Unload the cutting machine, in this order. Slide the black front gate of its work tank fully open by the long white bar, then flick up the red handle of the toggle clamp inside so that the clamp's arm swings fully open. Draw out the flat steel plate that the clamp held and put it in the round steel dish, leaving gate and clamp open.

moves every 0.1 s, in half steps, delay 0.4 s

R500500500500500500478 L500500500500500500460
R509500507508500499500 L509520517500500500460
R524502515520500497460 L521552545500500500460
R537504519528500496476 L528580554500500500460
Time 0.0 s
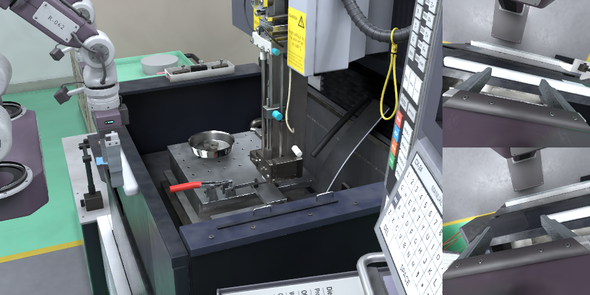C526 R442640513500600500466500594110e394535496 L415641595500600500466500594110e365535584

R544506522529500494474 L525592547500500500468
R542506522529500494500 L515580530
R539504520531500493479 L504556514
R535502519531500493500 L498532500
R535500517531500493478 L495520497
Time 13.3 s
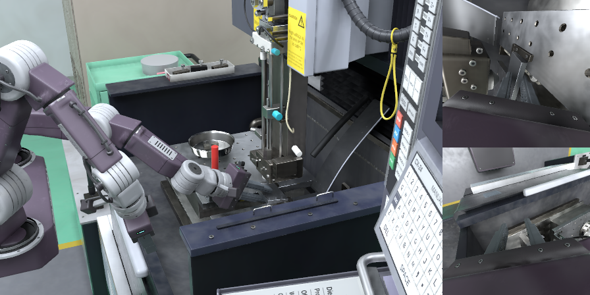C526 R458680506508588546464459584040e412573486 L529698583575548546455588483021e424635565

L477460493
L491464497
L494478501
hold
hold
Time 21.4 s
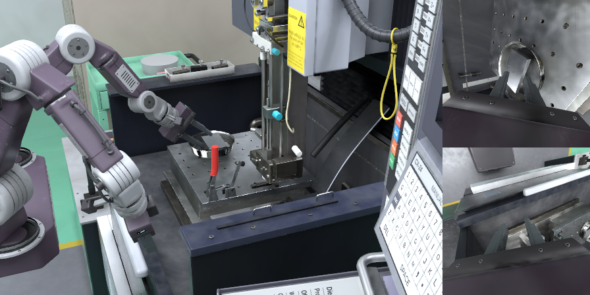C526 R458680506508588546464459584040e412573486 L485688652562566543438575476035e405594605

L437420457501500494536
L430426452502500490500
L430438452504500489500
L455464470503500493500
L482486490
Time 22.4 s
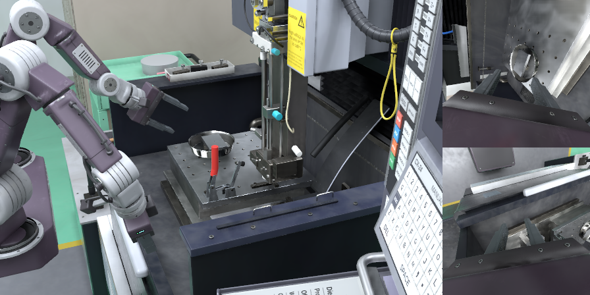C526 R458680506508588546464459584040e412573486 L466664639567559545444580478071e383575593

hold
hold
hold
hold
hold
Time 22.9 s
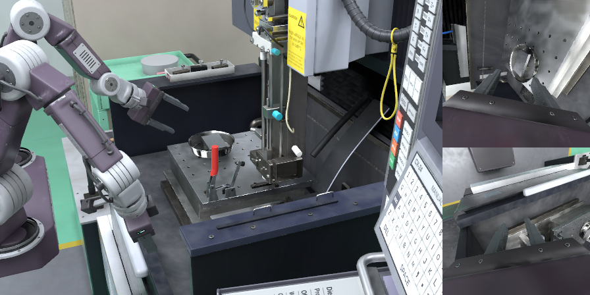C526 R458680506508588546464459584040e412573486 L466664639567560544444580478071e383575593

hold
hold
hold
hold
hold
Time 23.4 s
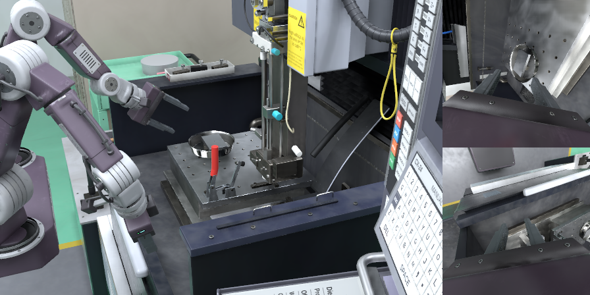C526 R458680506508588546464459584040e412573486 L466664639567560544444580478071e383575593

hold
hold
hold
hold
hold
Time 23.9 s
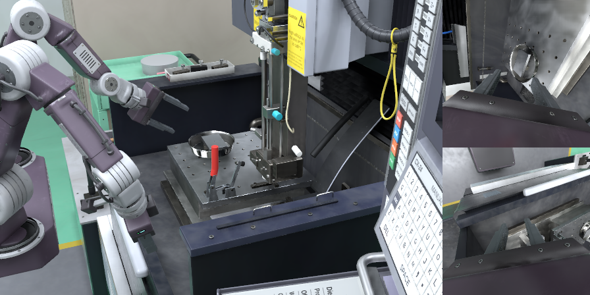C526 R458680506508588546464459584040e412573486 L466664639567560544444580478071e383575593

done
